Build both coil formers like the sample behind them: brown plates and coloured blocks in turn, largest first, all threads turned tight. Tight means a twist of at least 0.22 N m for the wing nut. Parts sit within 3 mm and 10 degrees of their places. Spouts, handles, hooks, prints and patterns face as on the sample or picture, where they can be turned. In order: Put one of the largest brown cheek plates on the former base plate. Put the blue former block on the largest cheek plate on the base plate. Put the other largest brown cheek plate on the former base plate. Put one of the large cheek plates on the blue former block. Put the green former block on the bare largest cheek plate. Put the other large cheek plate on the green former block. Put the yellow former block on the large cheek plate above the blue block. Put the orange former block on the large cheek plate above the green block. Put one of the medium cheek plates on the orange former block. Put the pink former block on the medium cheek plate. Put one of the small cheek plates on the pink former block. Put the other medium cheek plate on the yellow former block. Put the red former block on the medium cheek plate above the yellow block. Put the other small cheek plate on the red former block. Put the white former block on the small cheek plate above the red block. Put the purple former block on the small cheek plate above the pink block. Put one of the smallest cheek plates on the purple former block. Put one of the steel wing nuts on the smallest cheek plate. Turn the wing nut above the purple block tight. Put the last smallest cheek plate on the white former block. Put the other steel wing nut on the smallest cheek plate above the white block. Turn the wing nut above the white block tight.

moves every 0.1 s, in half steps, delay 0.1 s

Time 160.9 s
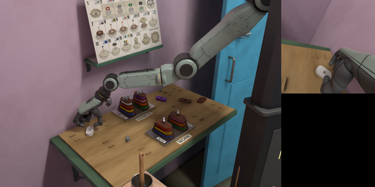C527 R433685517500600500400500493025t522525629i522587630m508552589r486549579e547607520

R500532500t500502500i500498500
R500524500t500505500i500495500
R500514500
R500506500i500495500
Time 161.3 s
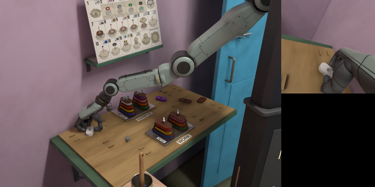C527 R433691517500600500400500493021t522528629i523584630m508552589r486549579e544604520

R503502500500502500500t500502500i500495500
Ri500495500
R500500500t500499499i500498499
Rt501505497i501495497m500500497r500500498
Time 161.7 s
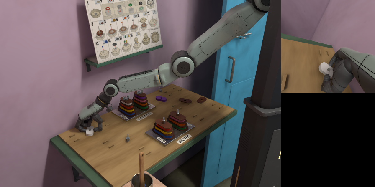C527 R433691517500600500400500494017t522530629i523580631m508552589r486549579e544604520

Rt502511496i502490495m500500496r500500496
R500498500t502512496i502489495
R506484500500498500500t501512496i502487495m500500496r500500496
R511472500m500500496r500500497
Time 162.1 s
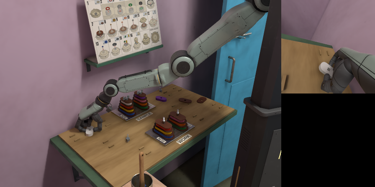C527 R433691517500600500400500494015t523531628i523579630m508552585r486549576e543603520

R527468498500494500500t500512496m500500496r500500497
R540472496500492500500m500500496r500501497
R548474496500490500500
R558472494499488499500m500500496r500501497
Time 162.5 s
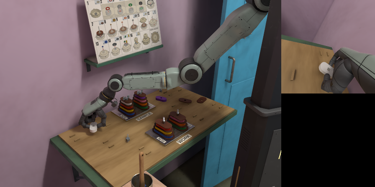C527 R440684516499600501401499489015t523532629i523580630m508553580r486549572e553612520

R568474492499484499500
R576474492500482500500m500501497r500501497
R587472492501482499500
R595472490500480497500
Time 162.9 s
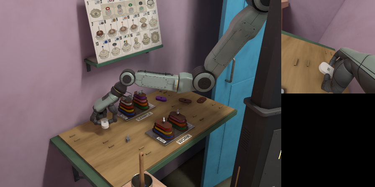C527 R455678515499600501403499478015t522532629i523580630m508553576r486550569e568622520

R600472490499478499500
R603474490499478499500
R603474490500478497500
R602474489500478497500
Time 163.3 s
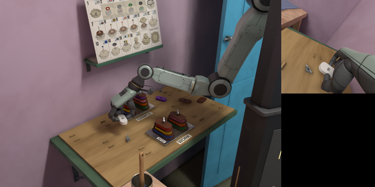C527 R477672513498600501407498463015t522532629i523580630m508554576r486551568e586630520

R602476489500478497500
R603478490498476496500
R603478490498476496500
R600478490500478497500
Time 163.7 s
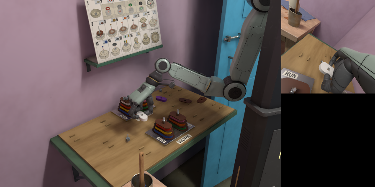C527 R500666510499600500415499447015t522532629i523580630m508554576r486551568e603634519

R592482490500480497500
R579488492500484497500
R558494494500488497500
R537500496500490497500
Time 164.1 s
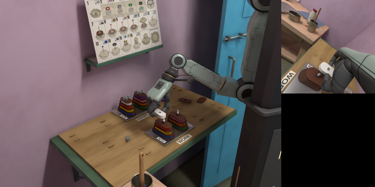C527 R519662508499600501423499436015t522532629i523580630m508554576r486551568e618635516

R516502498
R504502498
hold
hold
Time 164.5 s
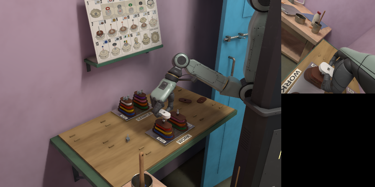C527 R523662508499600501425500434015t522532629i523580630m508554576r486551568e621635516

R500508503500498500500
R500514503
R499518501499498501500
R500520500
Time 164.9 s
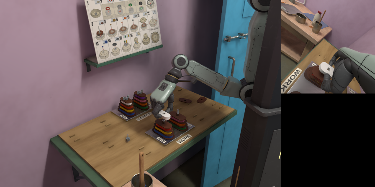C527 R522664508499600500426500433015t522532629i523580630m508554576r486551568e621635516

R500526500
R500530500
R501530501
R500526500
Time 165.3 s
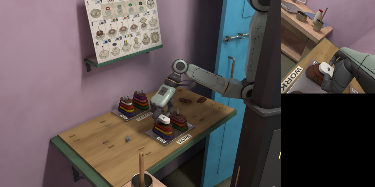C527 R522670508499600500426499433015t522532629i523580630m508554576r486551568e623635515

R500518500
R500510500t500509497i502489496r500501500
R500502500t500503499i501496499
R501496499t500499500i500501500r500499500
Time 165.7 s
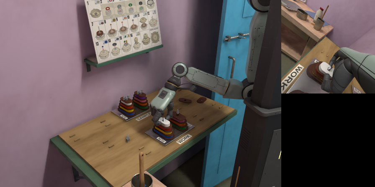C527 R522674508499600500426499433015t522532629i523580630m508554576r486551568e624635515

Rr500499500
Rt500499500
Rt500499500i500501500
Rt500496500i499503499
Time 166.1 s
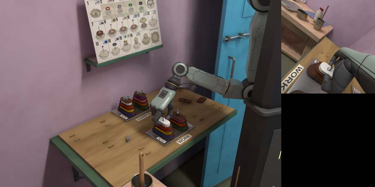C527 R523673508499600500426499433018t522530629i523581631m508554576r486550568e624635515

Rt500495500i499504499
Rm500500501r500500501
R500496500t500499500i500502500m500499506r500499506
R500484500t500497500i500504501m500500507
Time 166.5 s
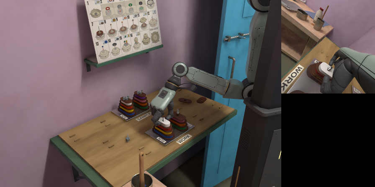C527 R523673508499600500426499433025t522526629i522585630m508553576r486550568e624635515

R500468503t499494504i499507505m500500507r500499507
R500460508500504500500t495491510i498506508m500500507r500499506
R502460518499508499500t496491515i497510514m500499506r500499505
R501470540499516499500t499492514i499508514
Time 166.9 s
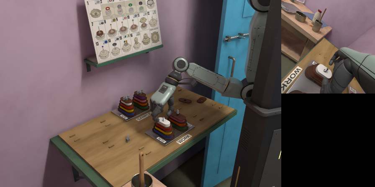C527 R523666509499600500424499434035t519518636i521593637m508553586r487549577e623635515

R502484562499524499500t503492510i500506510m500500502
R504496578497530497500t503495504i500506504r500500501
R505502585497534497500
R505508588500536497500t499498500
